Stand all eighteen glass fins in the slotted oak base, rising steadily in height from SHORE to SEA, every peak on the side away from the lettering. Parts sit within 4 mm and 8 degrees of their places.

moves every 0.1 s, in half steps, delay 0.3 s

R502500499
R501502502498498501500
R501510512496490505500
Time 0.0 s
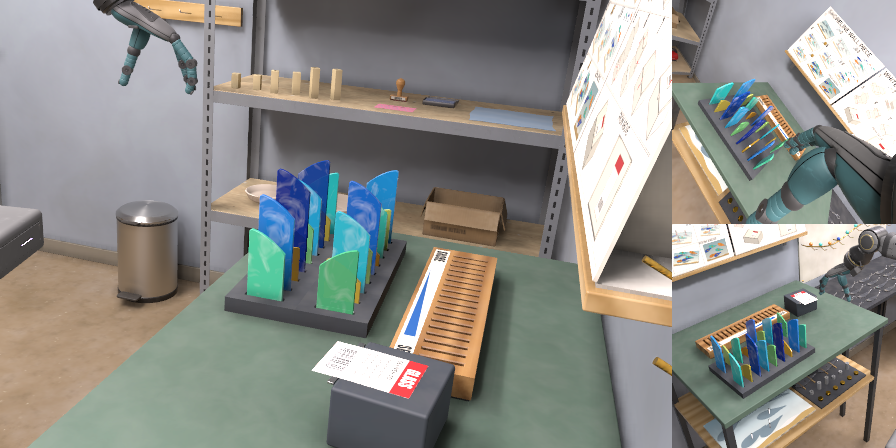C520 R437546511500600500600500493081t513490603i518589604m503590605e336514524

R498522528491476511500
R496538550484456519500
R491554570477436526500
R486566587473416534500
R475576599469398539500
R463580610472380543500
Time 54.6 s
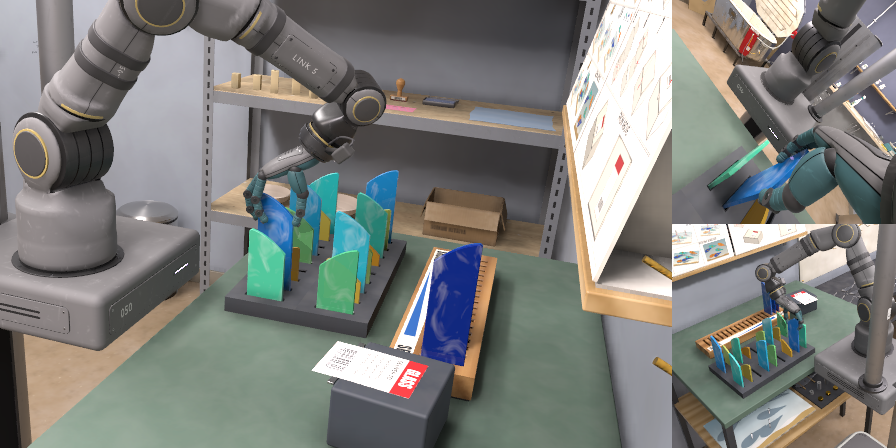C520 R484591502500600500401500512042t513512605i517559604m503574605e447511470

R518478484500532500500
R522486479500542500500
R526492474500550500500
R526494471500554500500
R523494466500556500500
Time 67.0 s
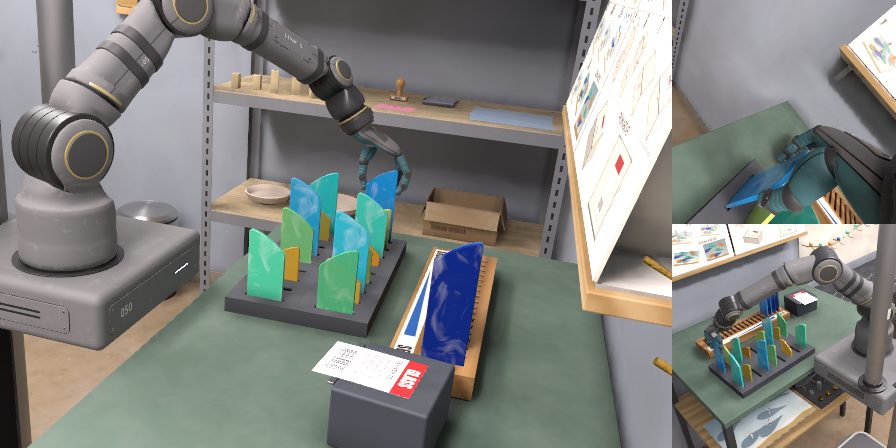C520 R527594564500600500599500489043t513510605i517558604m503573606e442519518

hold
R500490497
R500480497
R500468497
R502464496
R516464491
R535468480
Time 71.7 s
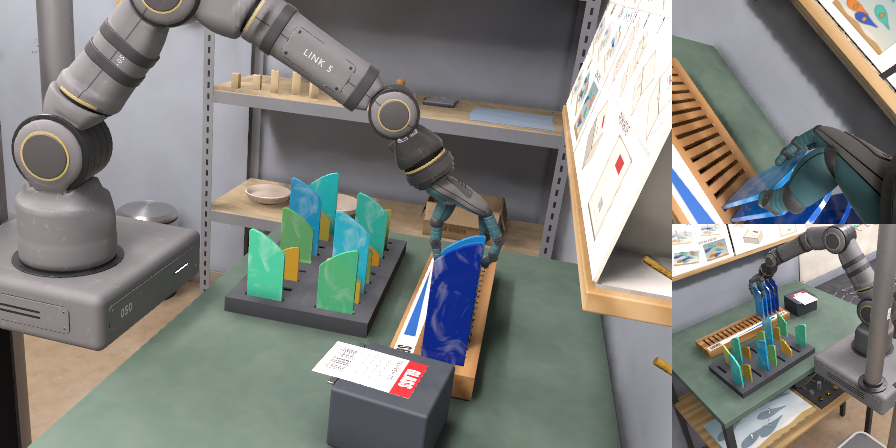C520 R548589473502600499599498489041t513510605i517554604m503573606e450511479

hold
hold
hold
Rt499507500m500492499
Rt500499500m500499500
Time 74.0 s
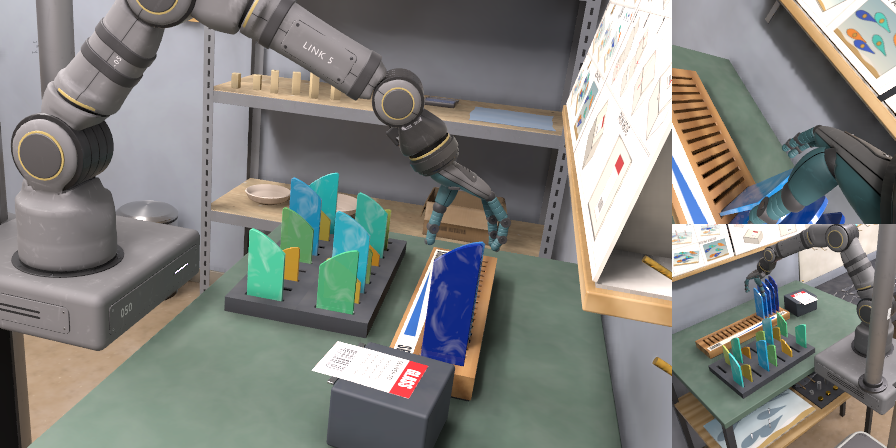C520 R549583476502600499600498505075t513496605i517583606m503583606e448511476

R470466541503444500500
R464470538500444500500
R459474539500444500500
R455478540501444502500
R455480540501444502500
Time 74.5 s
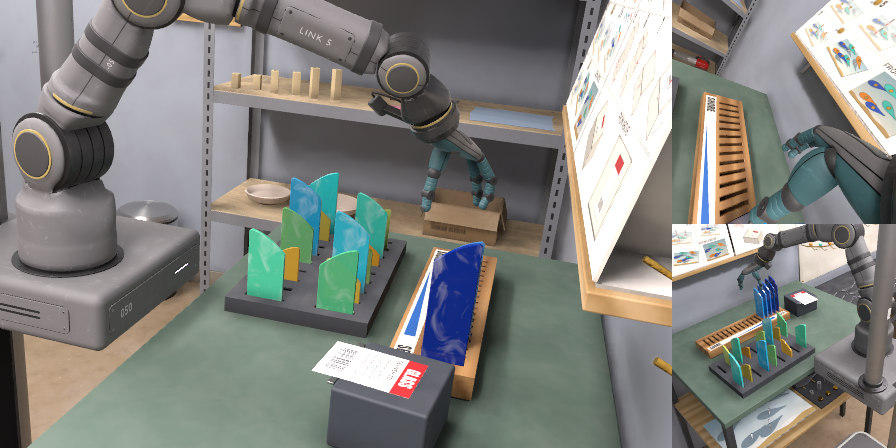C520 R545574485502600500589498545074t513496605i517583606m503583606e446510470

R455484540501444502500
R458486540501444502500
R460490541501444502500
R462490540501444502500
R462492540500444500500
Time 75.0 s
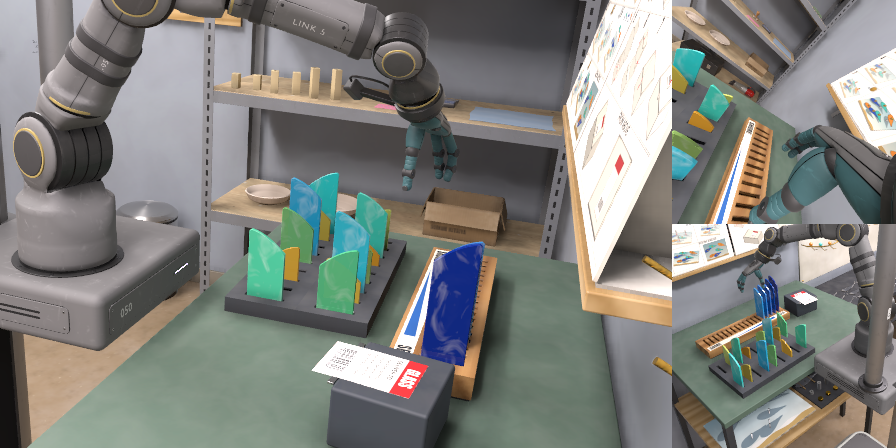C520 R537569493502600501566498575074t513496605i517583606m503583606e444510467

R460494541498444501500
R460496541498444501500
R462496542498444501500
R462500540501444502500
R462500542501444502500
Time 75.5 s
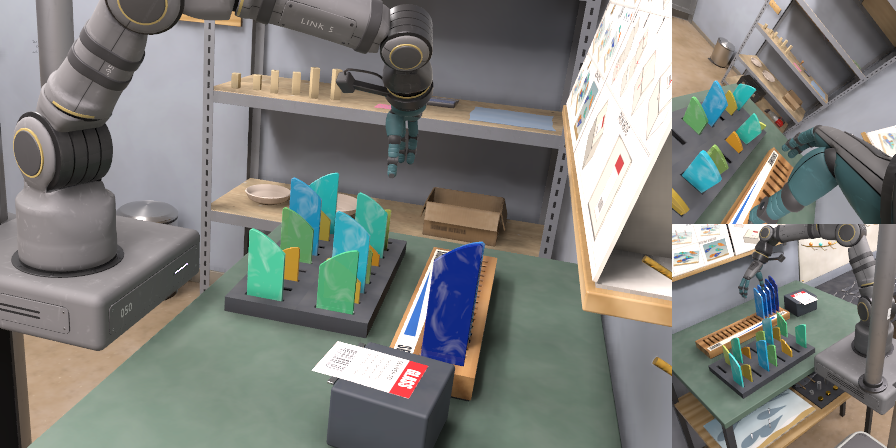C520 R527567503501600501524499597074t513496605i517583606m503583606e446511466

R460504541500444500500
R460504541500444500500
R459506539500444500500
R459508542498444501500
R458510540498444501500
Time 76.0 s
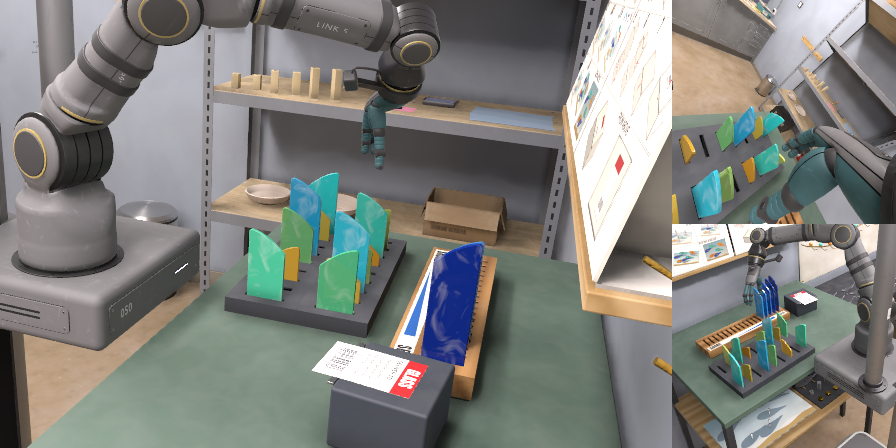C520 R518567513500600501480499598074t513496605i517583606m503583606e450514467

R456514541500444500500
R458516540500446500500
R458520540500446500500
R460522541500444500500
R463526541500444500500
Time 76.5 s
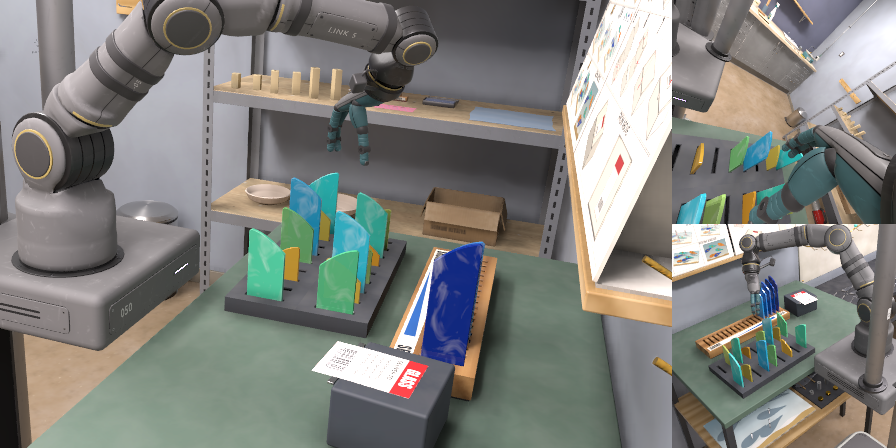C520 R508569522500600500441500581074t513496605i517583606m503583606e455517471

R466530539500444500500
R469532539500446500500
R471534538500446500500
R476536535500452500500
R481534528500458500500
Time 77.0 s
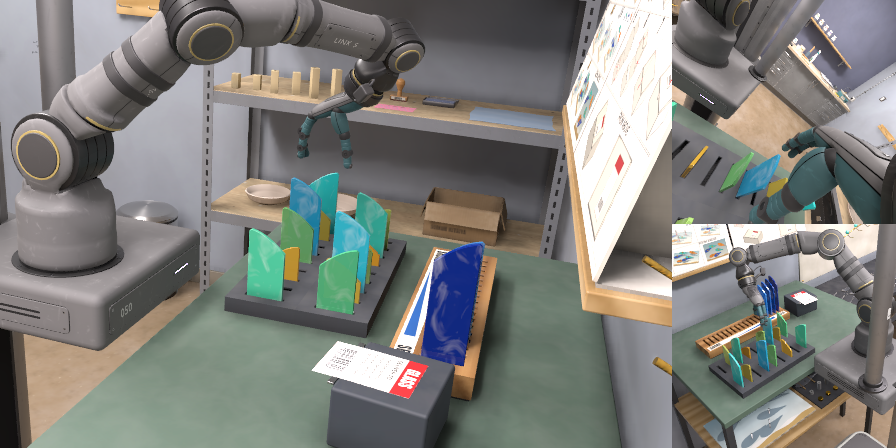C520 R500574531500600500413500549074t513496605i517583606m503583606e460520477

R487530519500470500500
R493522510500480500500
R495516503
R498506501500496500500
hold
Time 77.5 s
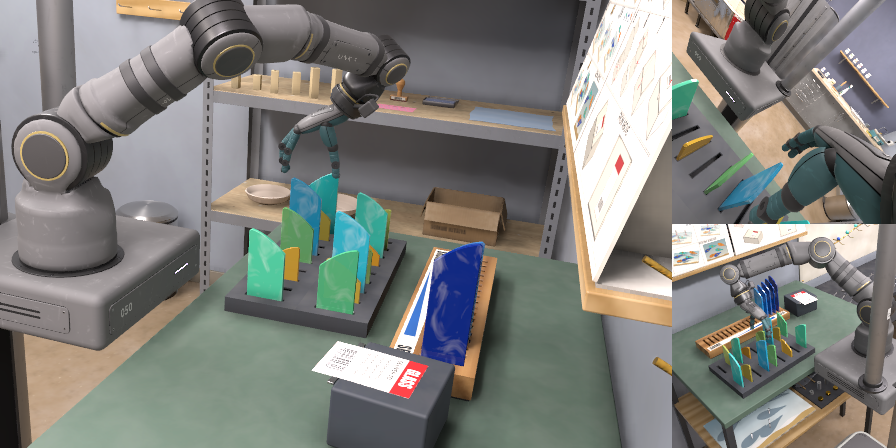C520 R494582539500600500401500515074t513496605i517583606m503583606e465525484

hold
hold
R500508497
R500518497
R500534497
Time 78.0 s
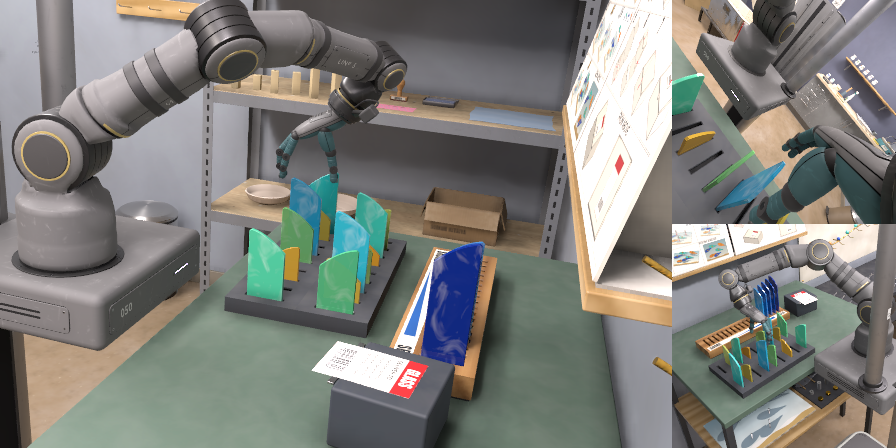C520 R494584540500600500401500511074t513496605i517583606m503583606e465527485

R500546497500502500500
R500548497
R499540498t500502500i500499500m500498500
R499526498t500504500i500496500m500496500
Rt500504500
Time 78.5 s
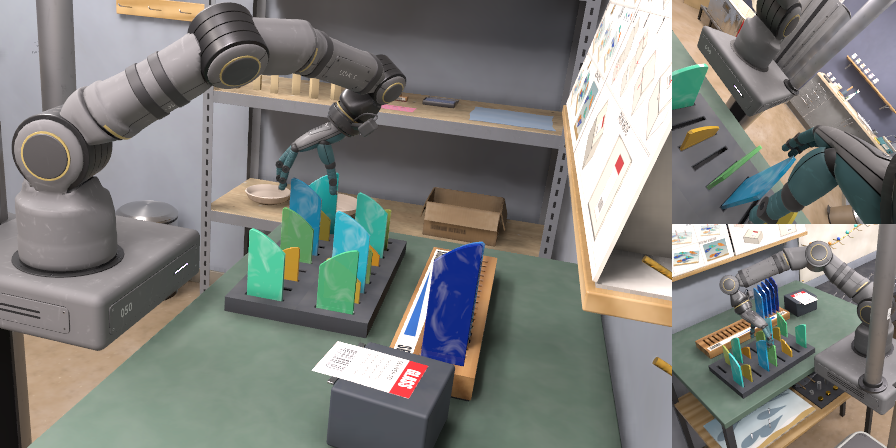C520 R494591539500600500401500511074t513496605i517583606m503583606e466528485

R500504497t500504500i500497500m500496500
Ri500497500
Rt500503500i500499500m500499500
Rt500501500m500498500
Rt500506500i500495500m500493500
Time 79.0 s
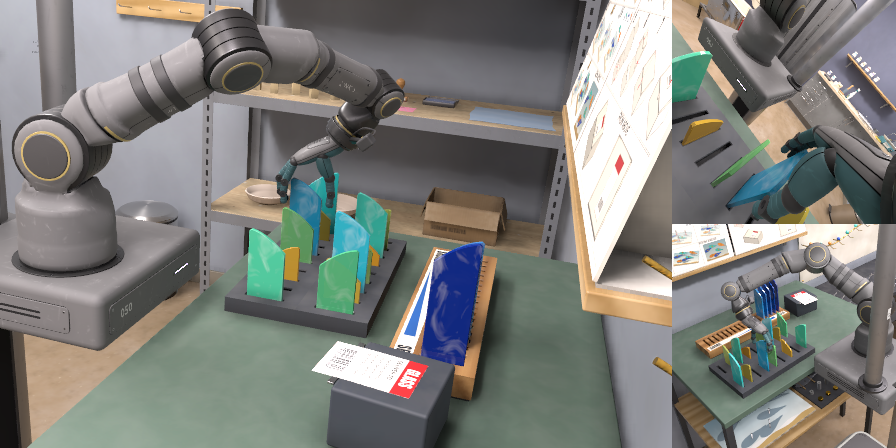C520 R494595539500600500401500512065t513501605i517578606m503578606e468530485

Rt500510500i500490500m500488500
Rt500510500i500490500m500489500
Rt500499500i500499500m500499500
Rt500505500i500502500m501498499
Rt500512499i500498499m501496498
Rt500516498i500494499m500494498
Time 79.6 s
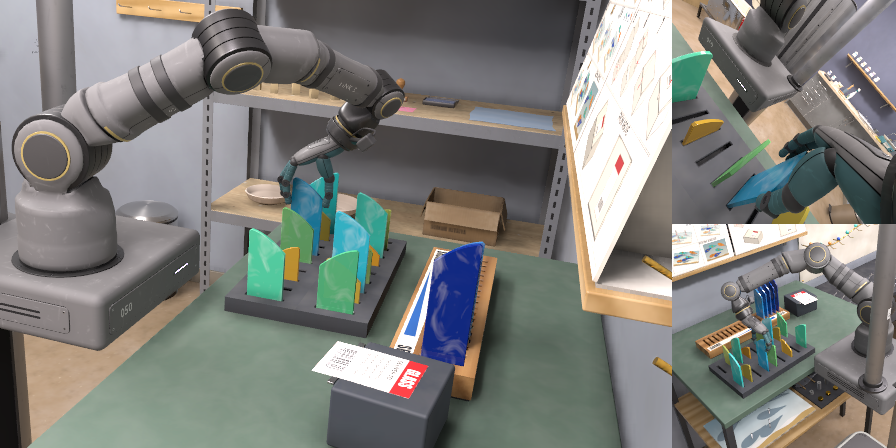C520 R494595539500600500401500512051t513507605i517570606m503571606e468530485

Rm500493499
Rt500515498i500493499m500486498
Ri500494499m501484498
Rt499514498
Ri500498500
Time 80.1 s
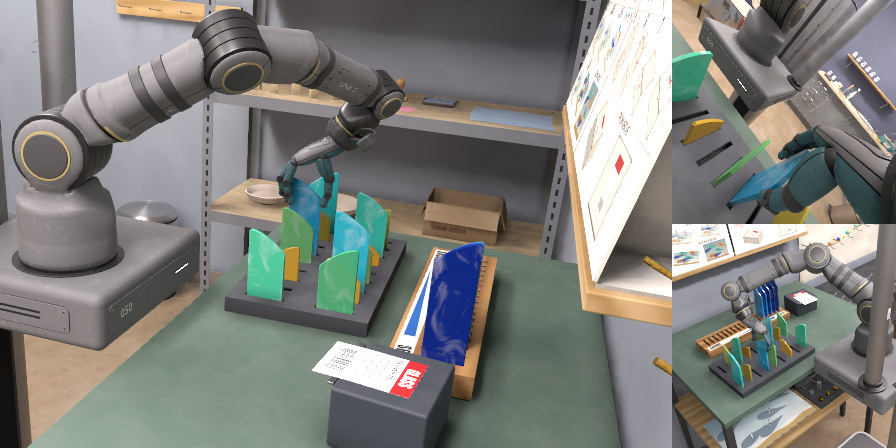C520 R494596539500600500401500512046t514511604i517565605m503574605e468530485

hold
R499488498
R499478498
R499468498
R502466496
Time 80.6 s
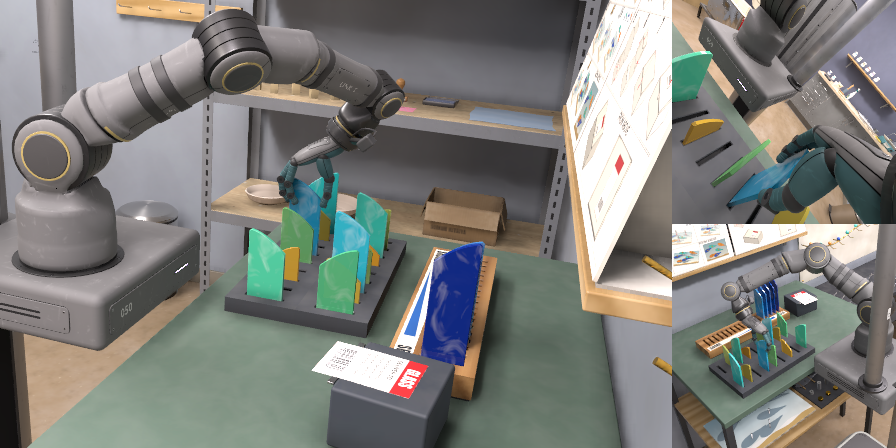C520 R494595539500600500401500512043t514511604i517559604m503573606e468530485

R509466489500508500500
R519468479500518500500
R533476467500532500500
R545482456500544500500
R552488453500550500500
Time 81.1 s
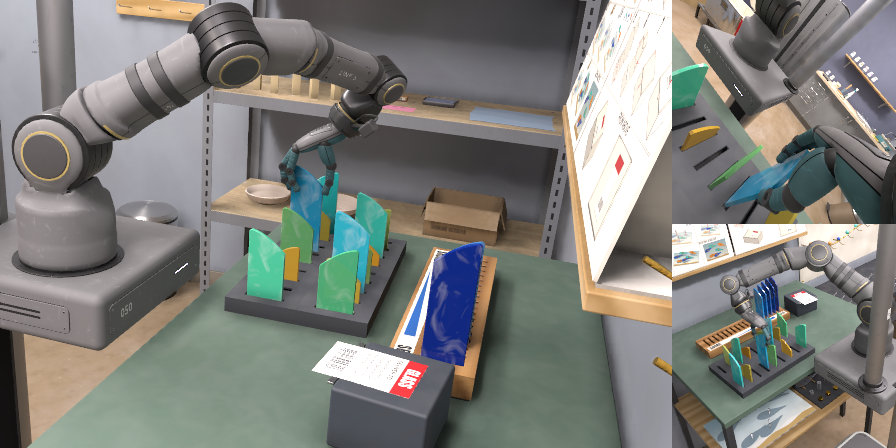C520 R495589539500600500401500514043t514511605i517559604m503573606e466528485

R558490454500554500500
R558492458500554500500
R561492461502556499500
R559492465502556499500
R558492468502556499500
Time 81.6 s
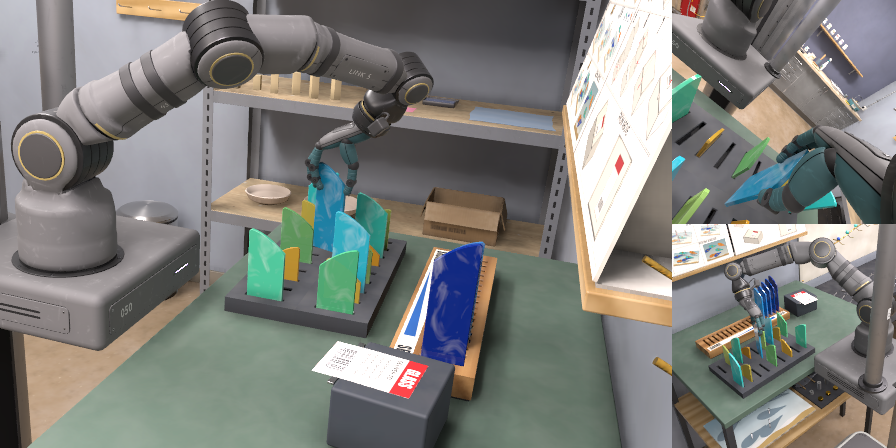C520 R506586530500600500412500547043t514511605i517559604m503573606e466527479

R555492470500556500500
R552494470500554500500
R548494471500554500500
R542494470502554499500
R537494469502556499500
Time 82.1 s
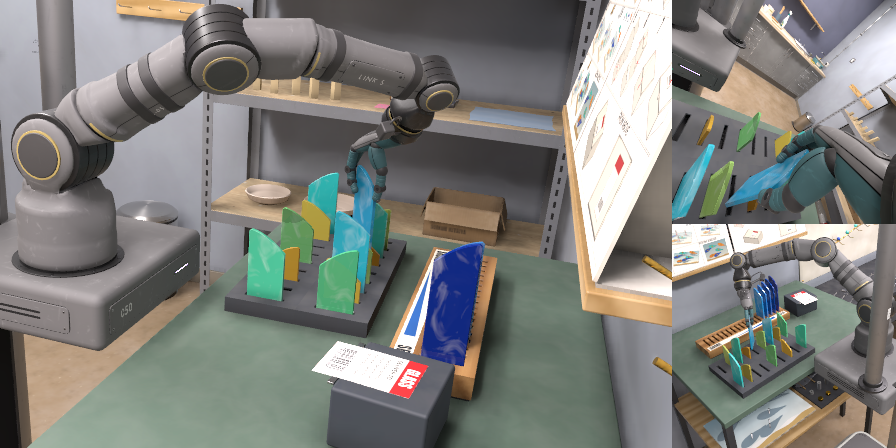C520 R518585524500600500436500577043t514511605i517559604m503573606e466528474

R531496468502556499500
R529496465502556499500
R526496464500556500500t498515498
R524496461500554500500
R522496462500554500500
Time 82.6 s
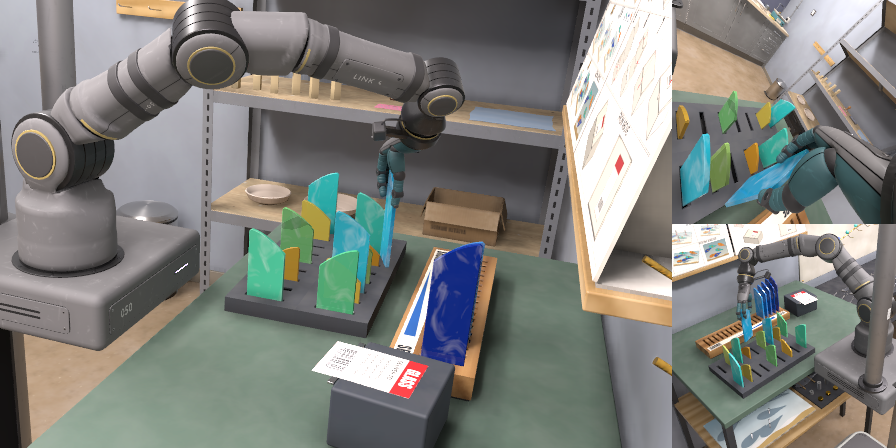C520 R528584517500600501478499598043t514511605i517559604m503573606e463526469

R521498460502554499500
R521498460502556499500
R522498459502556499500
R521496460500556500500
R521498458500554500500
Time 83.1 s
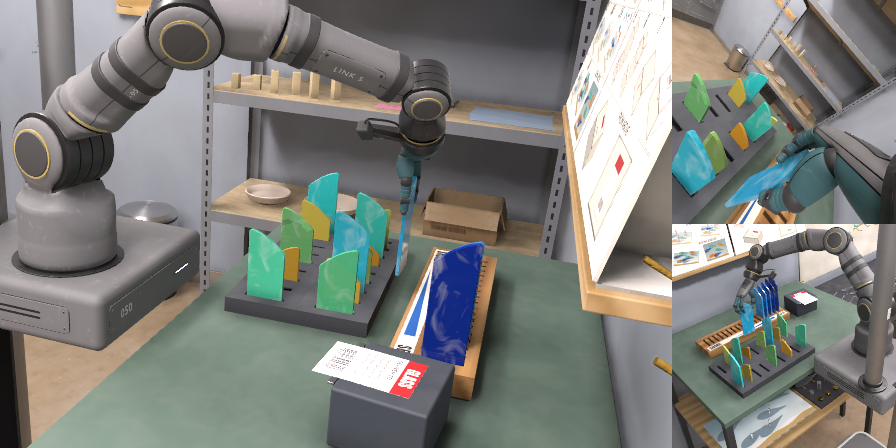C520 R533584509500600501520499598043t513511605i517559604m503573606e457520466

R520498459500554500500
R520500459499554498500
R520498459499556498500
R520500459500556497500
R520500459502556499500
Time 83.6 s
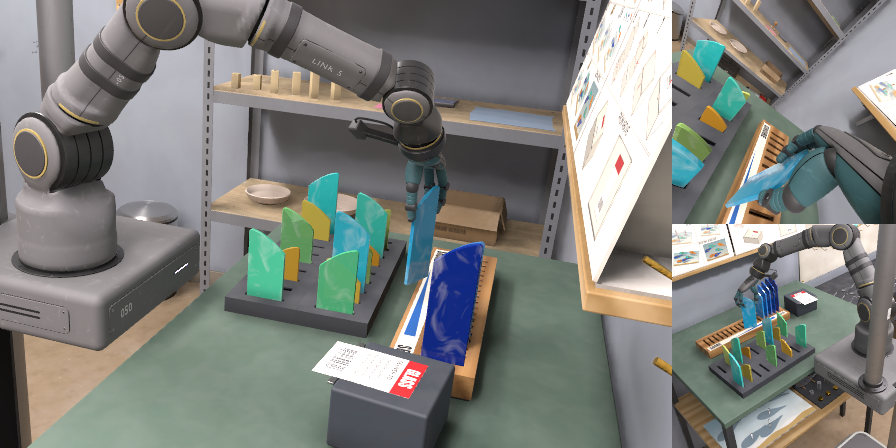C520 R538584501500600501556499583043t513511605i517559604m503573606e451515466

R520500459500554500500
R518500460500554500500
R518500460500554500500
R520500459499556498500
R520500459499556498500
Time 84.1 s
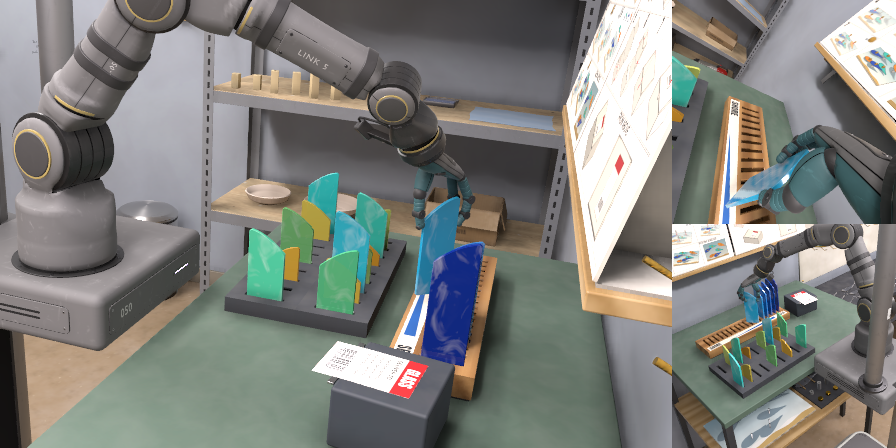C520 R543584491501600501587499549043t513511605i517559604m503573606e447511470

R520500459499554498500
R518500463500548500500
R514502468500542500500
R510504476500532500500
R507502483499524498500
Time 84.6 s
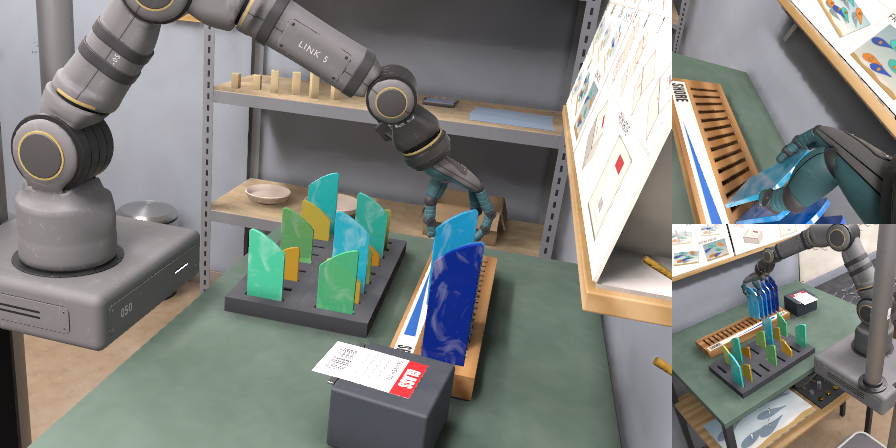C520 R547584482502600500600498509043t513511605i517559604m503573606e447510477

R503502488498514501500
R503502493498508501500
hold
hold
hold
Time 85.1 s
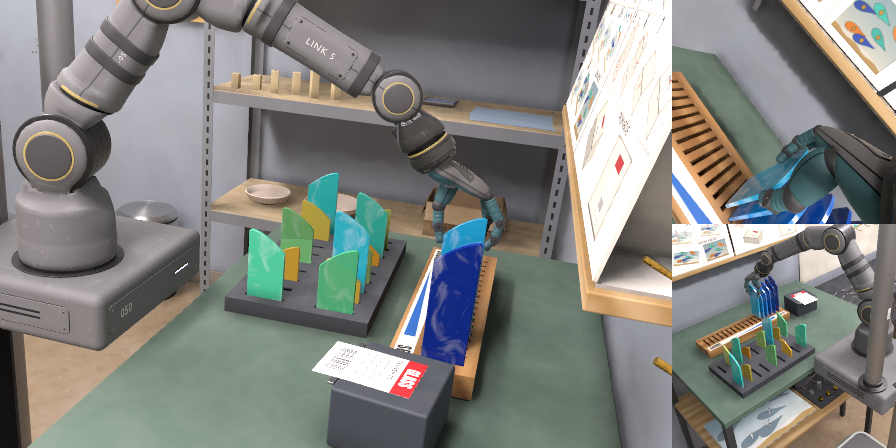C520 R549585478501600500599499488043t513511605i517559604m503573606e449511482

R499500498
R499504498
R500508497
R502512499
R502512499501500502500
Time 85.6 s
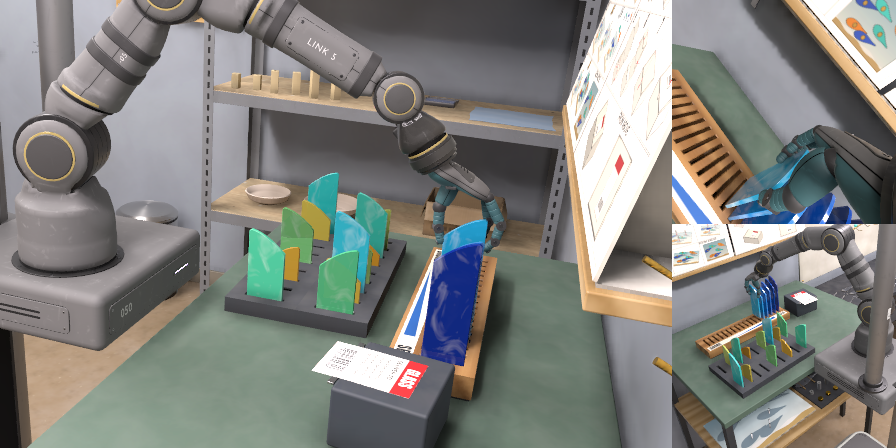C520 R549586478501600499599499487043t513511605i517559604m503573606e449511483

R500512500
R499512498
R499512498
R499512498
R499510498
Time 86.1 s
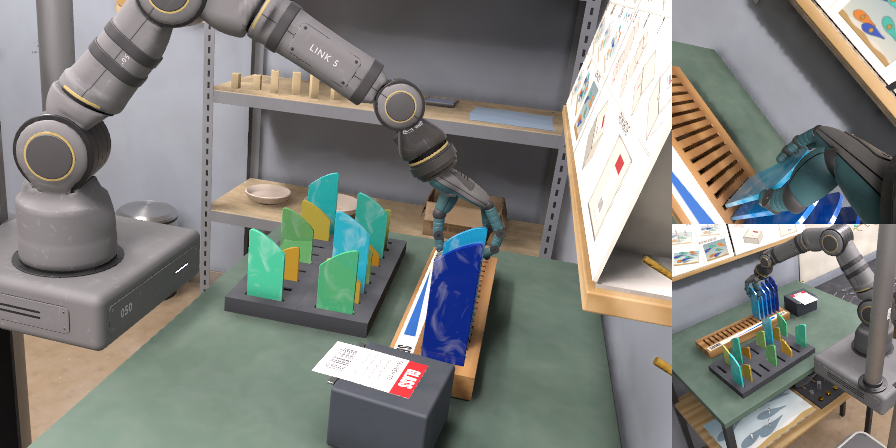C520 R550588478501600500599499487043t513511605i517559604m503573606e450512483

R499510498
R499510498
R500512497
R502512499
R502510499
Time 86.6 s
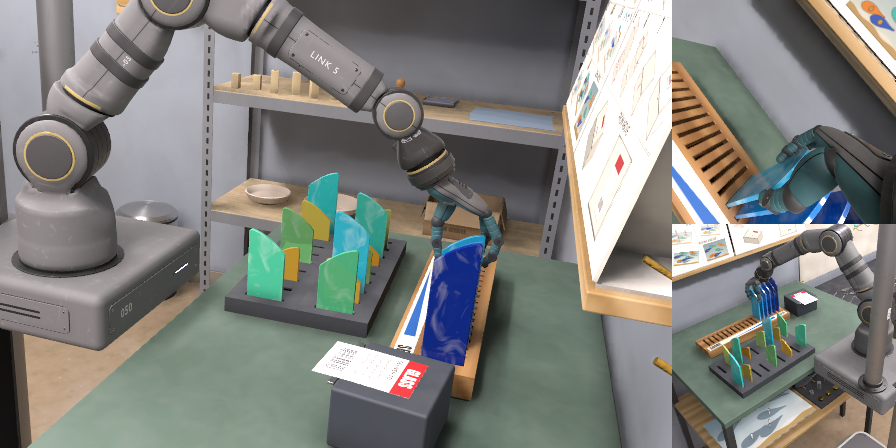C520 R549591478500600500599500487043t513511605i517559604m503573606e451512483

R499506498
R499502498
hold
hold
Rt500508499m500492499
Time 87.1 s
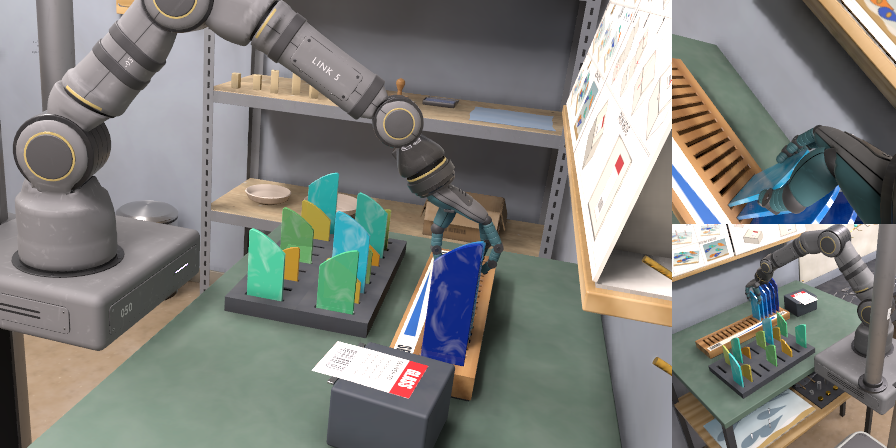C520 R550594478501600500599499487043t513511605i517559604m503573606e452513483

Rt501500500m500499500
Rt500499500i500501500m500501500
Rt500498500i500502500m500501500
Rt499498500i500503500m500502500
R499500498t500497500i500504500m500502500
Rt500492500i500514501m500508500
Rt500492500i500516501m500508500
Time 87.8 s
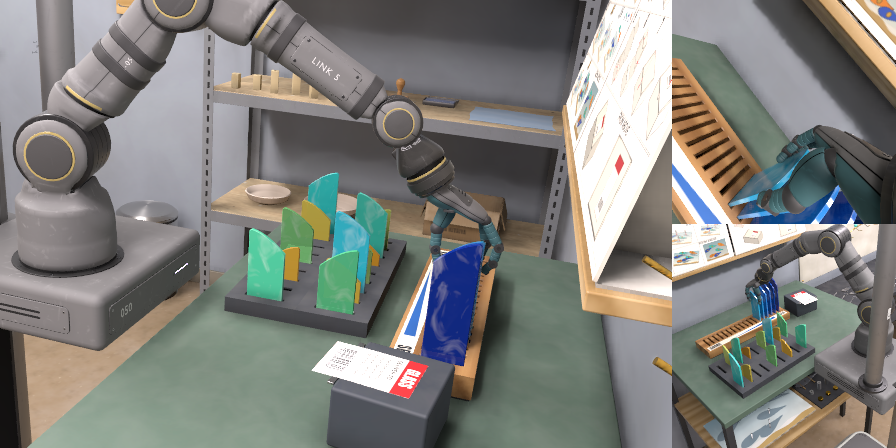C520 R550594478501600500599499487046t514509605i517560604m503576606e452513483

Rm500505500
Rm501500499
R502494499t500495500i500506500m501502499
R504486499m500501500
R508474501500494500500m500499500
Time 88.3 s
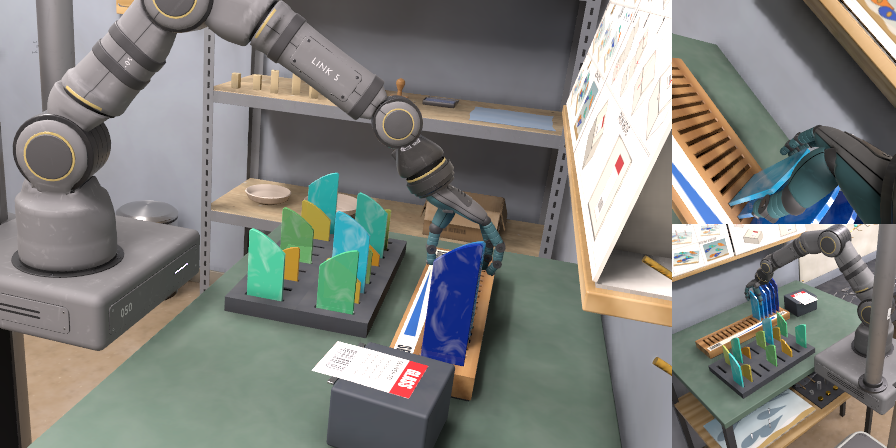C520 R550594478501600500599499487066t513501605i517576605m503584606e452513483

R515462507500484500500
R521458512500470500500
R527462517500458500500
R530472521500450500500
R531478522502446499500
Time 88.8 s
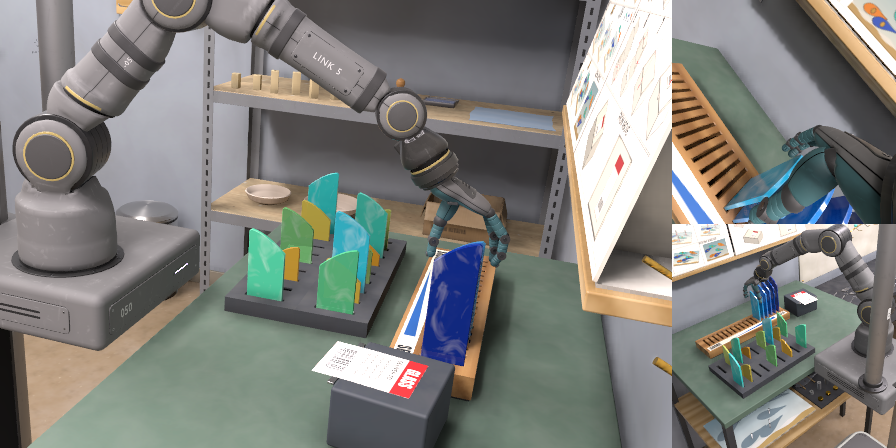C520 R551590479500600500600500491074t513496605i517582605m503583605e452513482

R526484523502444499500
R521488522500444500500
R514492519500444500500
R507496520500444500500
R501498519500444500500
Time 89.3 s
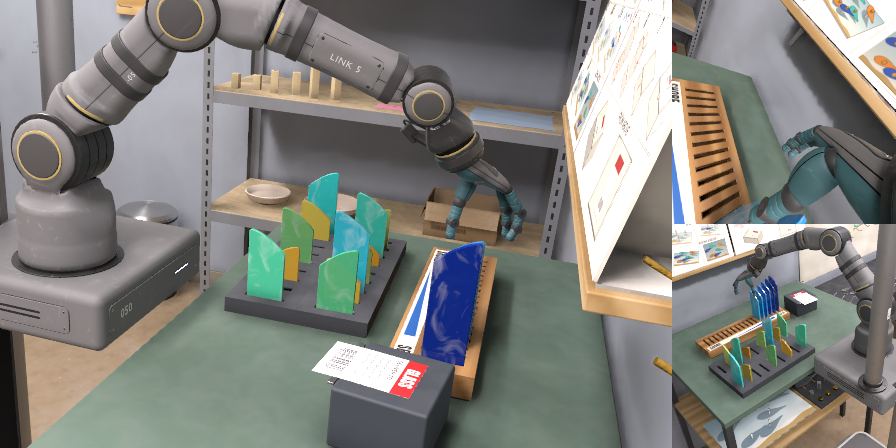C520 R557584484500600500596500527074t513496605i517582605m504583605e456518473

R492500520497444500500
R487500519497444500500
R481500521497442500500
R475500520497444500500
R470500519497444500500
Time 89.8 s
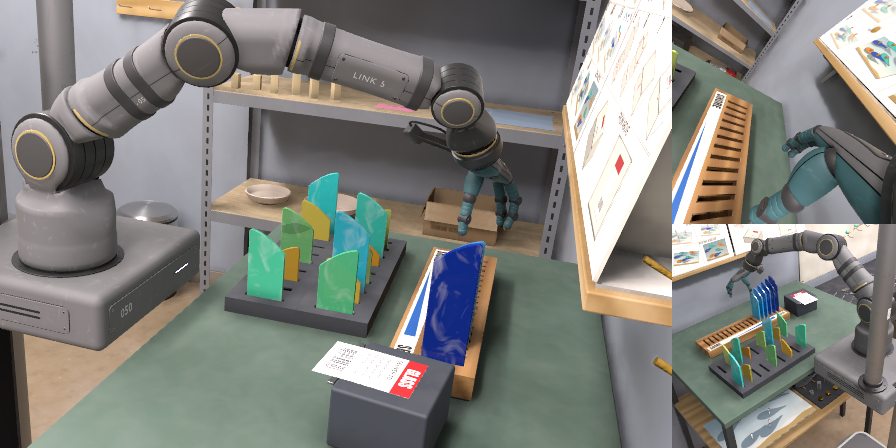C520 R558583488501600499576501565074t513496605i517582605m504583605e463526467

R465500520497444500500
R462500520497444500500
R462498520497444500500
R461498518497444500500
R461498518497444500500
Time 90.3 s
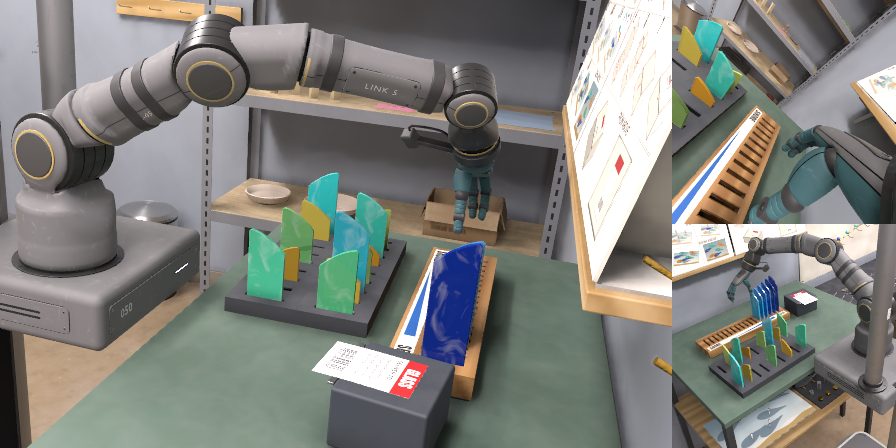C520 R553583493502600496541502591074t513496605i517582605m504583605e466531466

R462498515496444498500
R460498516496444498500
R459498515497444500500
R456496514499444498500
R452496515499444498500
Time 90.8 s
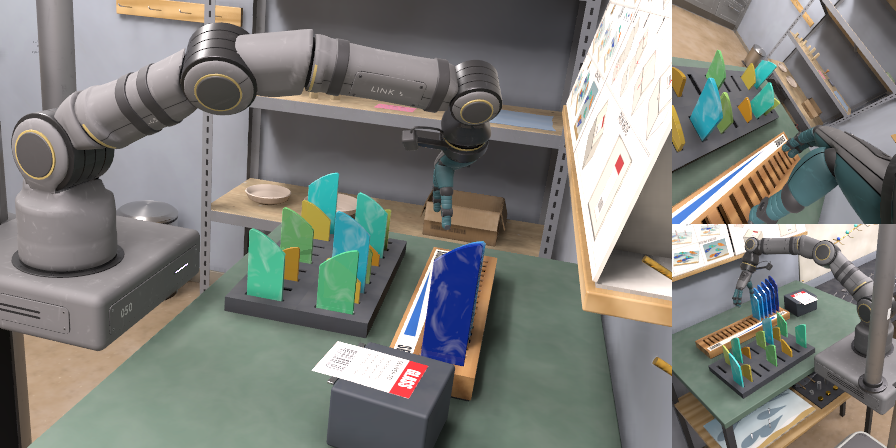C520 R544583497506600496499504600074t513496605i517582605m504583605e467533467

R448494513499444498500
R443494514499444498500
R442492512499444498500
R442494512499444498500
R444494511499444498500
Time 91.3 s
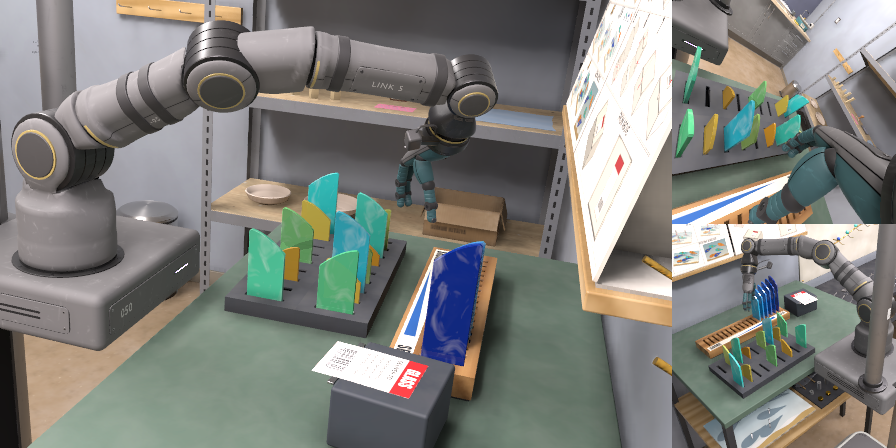C520 R535582500509600497457507590074t513496605i517582605m504583605e467532468

R447496508500444500500
R453498507500444500500
R459502505500444500500
R466504504500444500500
R471508501498446501500
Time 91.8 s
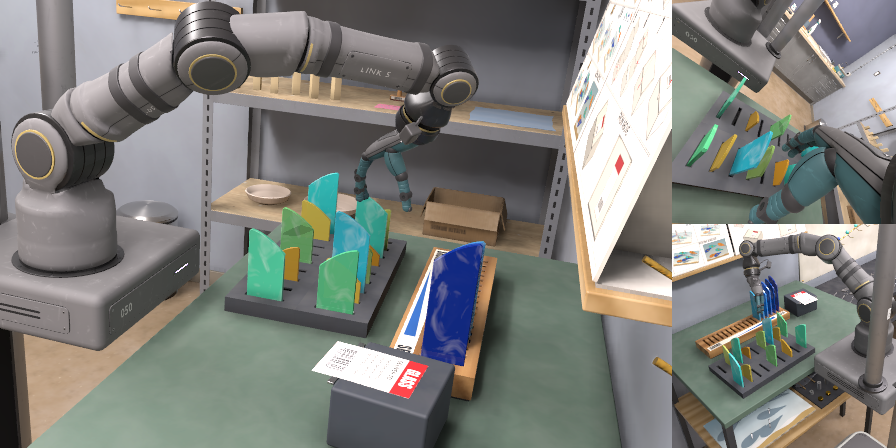C520 R522581503512599501423508563074t513496605i517582605m504583605e464527468

R478514501498450501500
R484518499500458500500
R490522500500470500500
R493520497500482500500
R496516498500490500500
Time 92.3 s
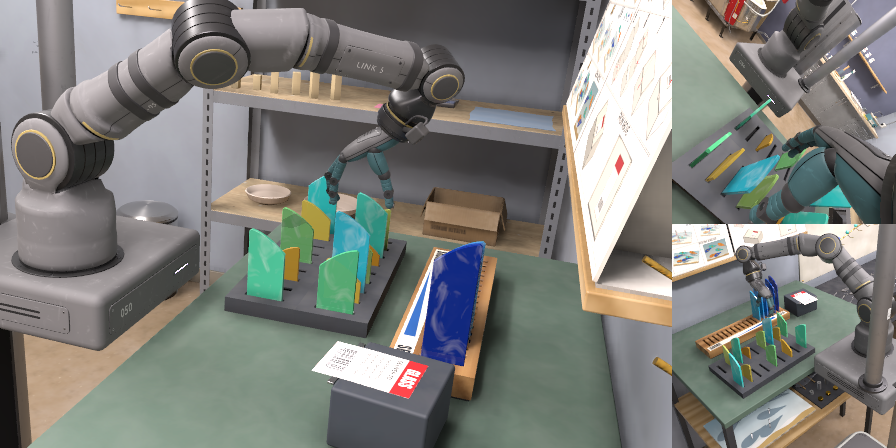C520 R515583504510599505404509526074t513496605i517582605m504583605e463526470

hold
hold
hold
R502508499
R502518499
